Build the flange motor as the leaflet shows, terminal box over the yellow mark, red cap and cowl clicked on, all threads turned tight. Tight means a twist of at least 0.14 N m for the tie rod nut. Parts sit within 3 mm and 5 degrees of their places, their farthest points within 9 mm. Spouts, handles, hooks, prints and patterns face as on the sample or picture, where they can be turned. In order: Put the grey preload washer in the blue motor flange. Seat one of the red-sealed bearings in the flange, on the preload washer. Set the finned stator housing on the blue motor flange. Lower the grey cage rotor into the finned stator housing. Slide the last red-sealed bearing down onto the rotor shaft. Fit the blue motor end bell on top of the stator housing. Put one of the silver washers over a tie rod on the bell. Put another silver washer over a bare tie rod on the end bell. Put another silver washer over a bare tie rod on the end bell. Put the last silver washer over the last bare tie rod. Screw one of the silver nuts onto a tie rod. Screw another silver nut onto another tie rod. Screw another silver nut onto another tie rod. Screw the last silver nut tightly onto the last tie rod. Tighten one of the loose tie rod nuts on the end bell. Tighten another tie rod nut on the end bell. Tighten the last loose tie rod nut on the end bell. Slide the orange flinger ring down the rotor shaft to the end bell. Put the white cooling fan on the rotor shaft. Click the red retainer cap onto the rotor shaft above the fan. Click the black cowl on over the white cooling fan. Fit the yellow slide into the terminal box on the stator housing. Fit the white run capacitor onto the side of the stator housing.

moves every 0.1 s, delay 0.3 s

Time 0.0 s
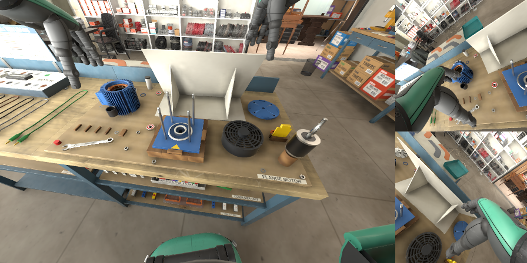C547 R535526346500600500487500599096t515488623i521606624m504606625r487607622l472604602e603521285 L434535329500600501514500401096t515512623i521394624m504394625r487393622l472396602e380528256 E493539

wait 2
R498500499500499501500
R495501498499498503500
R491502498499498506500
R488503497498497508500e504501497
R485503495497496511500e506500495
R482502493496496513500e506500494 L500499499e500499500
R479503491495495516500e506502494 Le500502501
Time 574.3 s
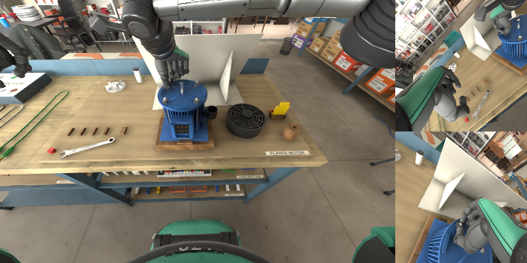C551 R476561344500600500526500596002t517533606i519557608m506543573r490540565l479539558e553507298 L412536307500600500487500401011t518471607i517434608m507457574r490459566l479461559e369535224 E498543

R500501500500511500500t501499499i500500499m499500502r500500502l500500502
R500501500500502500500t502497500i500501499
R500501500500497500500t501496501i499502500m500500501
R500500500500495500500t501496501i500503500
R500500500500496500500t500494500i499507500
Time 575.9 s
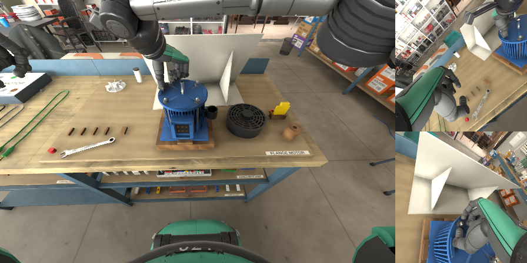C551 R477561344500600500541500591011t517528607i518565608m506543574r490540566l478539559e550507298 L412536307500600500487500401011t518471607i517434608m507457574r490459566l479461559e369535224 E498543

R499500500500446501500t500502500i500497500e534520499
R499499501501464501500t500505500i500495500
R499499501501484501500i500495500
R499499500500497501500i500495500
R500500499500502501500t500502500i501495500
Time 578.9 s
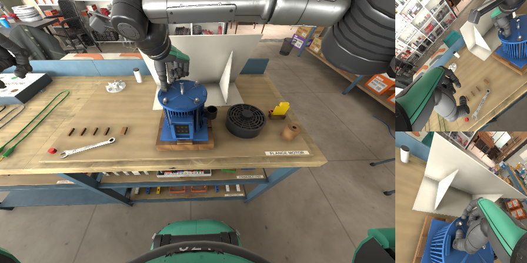C551 R476561344500600501528499596013t516526606i517567608m506543572r490541564l479539558e553510299 L412536307500600500487500401011t518471607i517434608m507457574r490459566l479461559e369535224 E498543

hold
hold
R500499500500503500500t500501500i500499500
R500499500500506500500t500506498i501494498m500500498r500500499l500500499
R500500500500503500500t500505500i500495500m500501500r500499500l501500500
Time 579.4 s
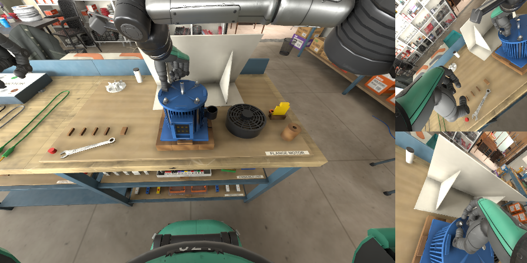C551 R477561344500600500528500596012t517527606i517567608m506543574r490541566l479539559e554510299 L412536307500600500487500401011t518471607i517434608m507457574r490459566l479461559e369535224 E498543

R500500500500499500500i500496501m500500501
R501500500500499500500i500496501r500500501l500500501
R501500500500502500500t500496500i501495500
R500500500500501500500t500496500i501495500
Ri501495500
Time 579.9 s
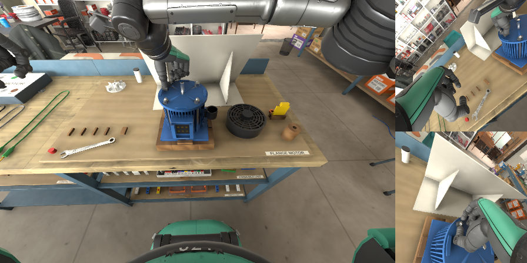C551 R477561344500600500531500595006t517532606i518562608m506543574r490540566l479539559e553511299 L412536307500600500487500401011t518471607i517434608m507457574r490459566l479461559e369535224 E498543

R500500500500510500500i500495500e490498499
R501500499500523500500t501509497i501492495m500500499r500500499l501500499
R500499498500529500500t502520491i504484487m500500497r500500497l501500497
R499500498500529500500t503523488i505481484r500500498l501500498
R500500499500521500500t502517492i503486489m500500499
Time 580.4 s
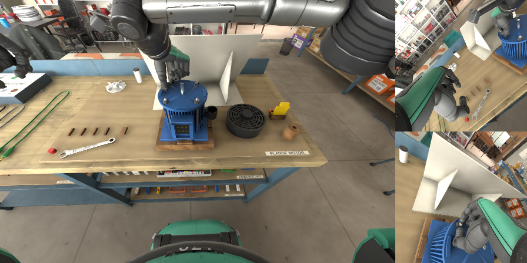C551 R477561344500600500537500593006t517528606i519556609m506543574r490540566l478539560e551510299 L412536307500600500487500401011t518471607i517434608m507457574r490459566l479461559e369535224 E498543

R500500500500511500500t502505498i501499496m500500501r500500501l500500501e489500498
R501501500499502500500t502495501i499509499m500500502r500500502l500500502
R501501501500496500500t501493501i498510499
R501500502500484500500t501492502i498510501
R500500501500473500500t500497500i499503501
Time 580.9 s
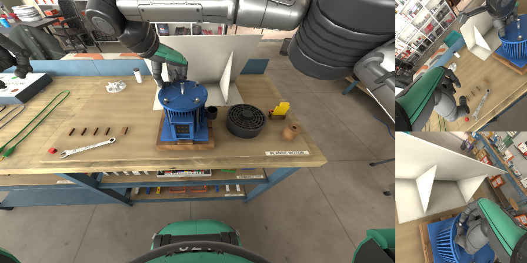C551 R477561344500600500571500571002t516534606i519558607m506543573r490540565l479539558e540511298 L412536307500600500487500401011t518471607i517434608m507457574r490459566l479461559e369535225 E498543

R500499500500468500500t500500499e528495501
R500499499500470500500i500499500
R500499500501481500500
hold
hold
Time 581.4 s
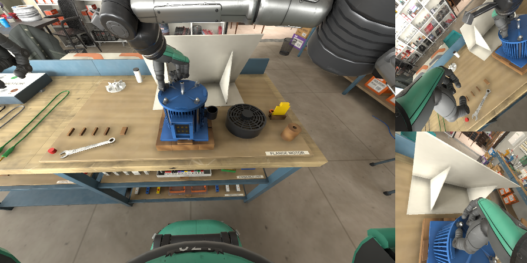C551 R477561344500600500544500590013t517526607i517567608m506543574r490540566l479539559e549510299 L412536307500600500487500401011t518471607i517434608m507457574r490459566l479461559e369535224 E498543

hold
R500496500
R501492500t500503499i500497499r500500499
R501485500t500501500i500499500r499500500
R500482500t500503499i500496499r500500499l500500499
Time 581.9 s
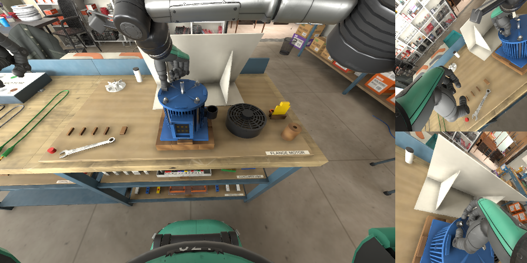C551 R477561344500600500528500596013t517527606i517567608m506543574r490540566l479539559e554510299 L412536306500600500487500401011t518471607i517434608m507457574r490459566l479461559e369535224 E498543

R500484499t500500501i500500501r500500501l500501500
R500489499i500501500l500500501
R500494500l500500501
Rt500499500
hold
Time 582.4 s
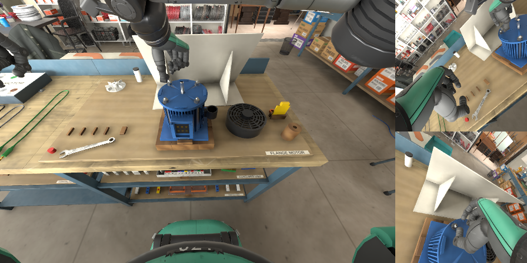C551 R477554344500600500528500596009t517529606i518564608m506543574r490540566l479539559e553507298 L412536306500600500487500401011t518471607i517434608m507457574r490459566l479461559e369535224 E498543

hold
R504497501500497500500t500495500i500504500
R509494502500494500500
R517489505500490500500
R524486507500485500500i499501500e534497495
R530487508500482500500e542500493
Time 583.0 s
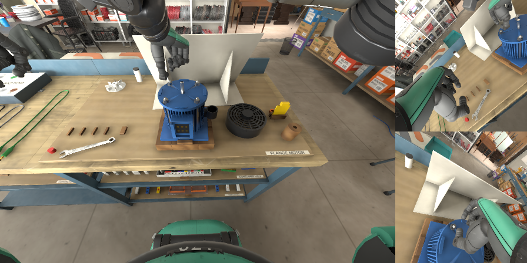C551 R477553344500600500527500596013t517527607i518567608m506543574r490540567l478539560e554507298 L412536306500600500487500401011t518471607i517434608m507457574r490459566l479461559e369535224 E498543

R532490507500481500500e542504492
R532495506500481500500e542509491
R532498506500481500500e539511490
R531502506500481500500e537513489
R531507505499481500500e536517488
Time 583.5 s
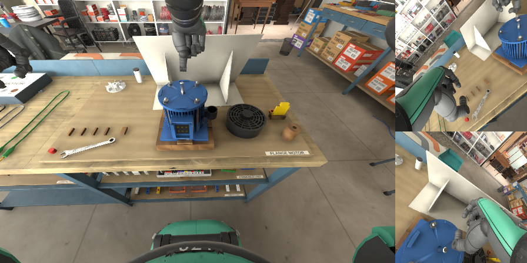C551 R490547348500600500500500600018t517524607i517570608m506543574r490540567l478539560e571507295 L412536307500600500487500401011t518471607i517434608m507457574r490459566l479461559e369535225 E498543

R532509505500481500500e534516486
R533513505500481500500
R533514505500481500500
R534516504500480500500
R534517504500480500500
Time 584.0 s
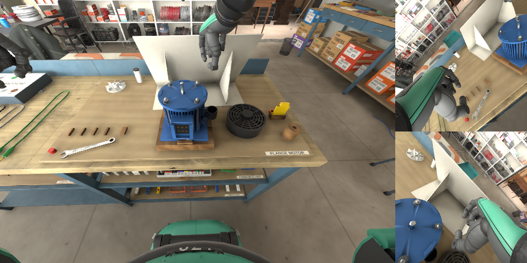C551 R506549351500600500466500594018t517524607i517570608m506543574r490540567l478539560e591515289 L412536307500600500487500401011t518471607i517434608m507457574r490459566l479461559e369535224 E498543

R534517504500481500500
R534517504500481500500
R535518505500481500500
R534518505500480500500
R534518504500480500500e508509492
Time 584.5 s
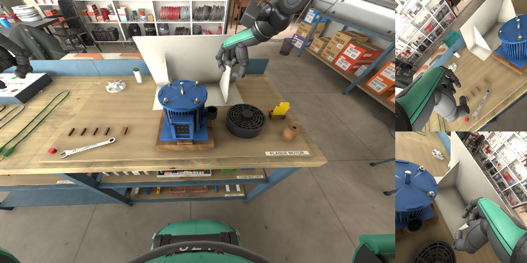C551 R524558353500600500435500576018t517524607i517570608m506543574r490540567l478539560e604525281 L412536307500600500487500401011t518471607i517434608m507457574r490459566l479461559e369535224 E498543

R534517504500480499500
R534517505501481499500
R534517505500481500500
R535517504500480500500
R534517504500480499500
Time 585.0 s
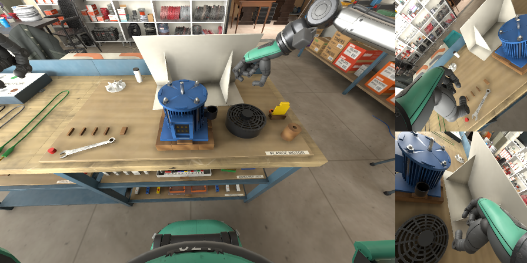C551 R542567355500600500413500549018t517524607i517570608m506543574r490540567l478539560e609531276 L412536307500600500487500401011t518471607i517434608m507457574r490459566l479461559e369535224 E498543

R534518504500480499500
R533517504500480500500
R533517504500481500500
R533517505500481499500e485501514
R532517505501482499500
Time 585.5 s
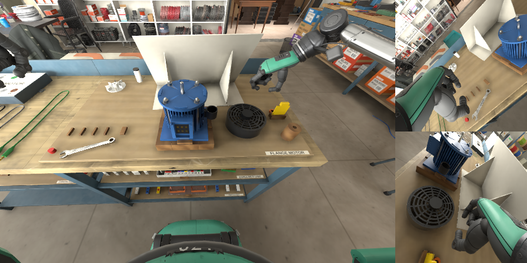C551 R560576358500600500401500516018t517524607i517570608m506543574r490540567l478539560e608536278 L412536307500600500487500401011t518471607i517434608m507457574r490459566l479461559e369535224 E498543

R525516503501486499500
R516517501500490499500
R508516501
R503513501
R500507500
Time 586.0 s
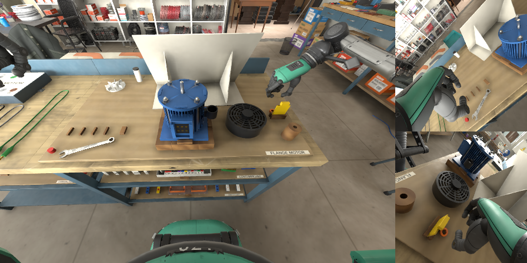C551 R576585360499600500401499484018t517524607i517570608m506543574r490540567l478539560e601537285 L412536306500600500487500401011t518471607i517434608m507457574r490459566l479461559e369535224 E498543

hold
hold
hold
R500503500
R500509499
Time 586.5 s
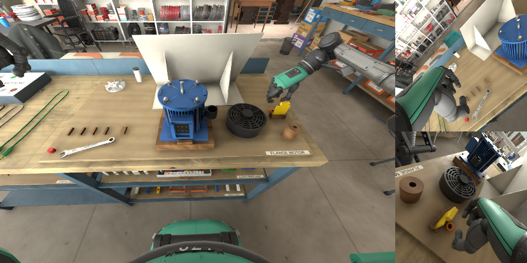C551 R578590360500600500402500480018t517524607i517570608m506543574r490540567l478539560e599539287 L412536306500600500487500401011t518471607i517434608m507457574r490459566l479461559e369535224 E498543

R500517497
R501522496
R500522497
R500518499
R500514500
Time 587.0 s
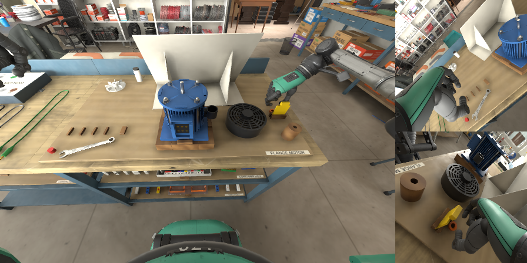C551 R578595359500600500402500480018t517524607i517570608m506543574r490540567l478539560e599541286 L412536306500600500487500401011t518471607i517434608m507457574r490459566l479461559e369535224 E498543

R500509500
R500505500
Rr500500499
hold
hold
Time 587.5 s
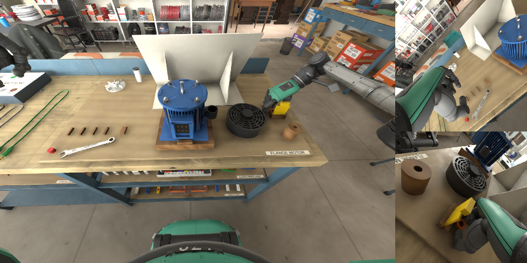C551 R578603359500600500402500480018t517523607i517570607m506543574r490540567l478539560e598545286 L412536306500600500487500401011t518471607i517434608m507457574r490459566l479461559e369535225 E498543

R500500500i500501501
Rt500503500i500498501
Rt500505500i500496501
R500500500i500495501
Rt500503500i500495500
Rt500502500i501495500
Rt500502500i501495500
Rt500499500i500499500
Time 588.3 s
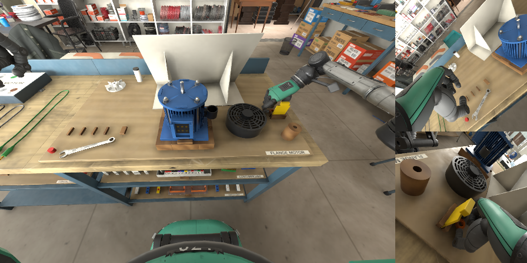C551 R578603359500600500402500480012t517527607i517567608m506543574r490540566l478539560e598545286 L412536306500600500487500401011t518471607i517434608m507457574r490459566l479461559e369535225 E498543

Rt500500499i500498499l500500499
Rt500503498i500496498m500500497r500500497l501500497
Rt501505497i501495497
Rt501504498i501495498m500500497r500500497l501501497
Rt500505499i501493498m500500497r500500497l501501497
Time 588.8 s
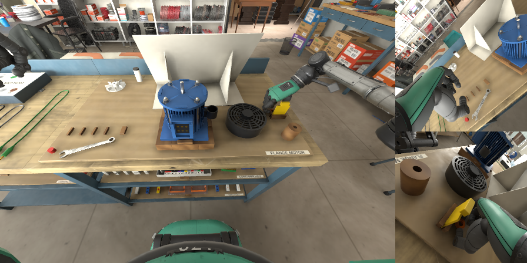C551 R578603359500600500402500480010t517528606i518563608m506543574r490540566l478539559e598545286 L412536306500600500487500401011t518471607i517434608m507457574r490459566l479461559e369535224 E498543

Rm500500497
Rt500505498m500500497r500500497l500500498
Rm500500497l500500498
R500499500m500500497r500501497l500500498
R500495500
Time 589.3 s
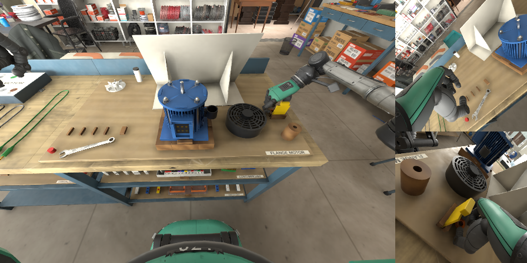C551 R578603359500600500402500480008t518530606i518563608m506543568r490540561l479540555e598545286 L412536306500600500487500401011t518471607i517434608m507457574r490459566l479461559e369535225 E498543

R499489500m500501498r500501498l500501498
R496479499e504489499
R491471497
R480465494m500501499r499501499l500501499
R469464491
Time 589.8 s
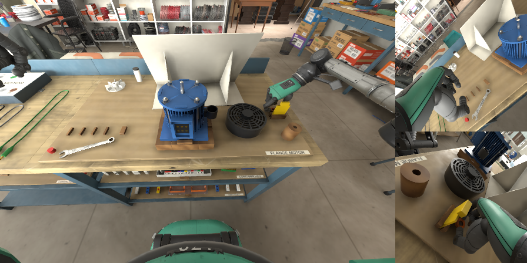C551 R578600359500600500402500480008t518530606i518563608m506544564r490541557l479541552e599544286 L412536306500600500487500401011t518471607i517434608m507457574r490459566l479461559e369535224 E498543

R463462490
R462462490
R462464489e501487500
R463467489e499487501
R468474491e497490504
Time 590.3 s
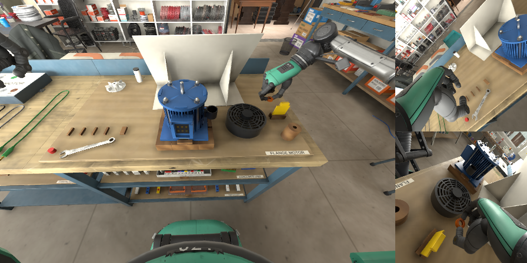C551 R564582355501600500402501480009t518530606i518563608m506545563r490542556l478542551e603538283 L412536306500600500487500401011t518471607i517434608m507457574r490459566l479461559e369535224 E498543

R473481493e497494503
R480488494499505501500
R486491496500511501500
R489494496500515501500
R488494496500517501500
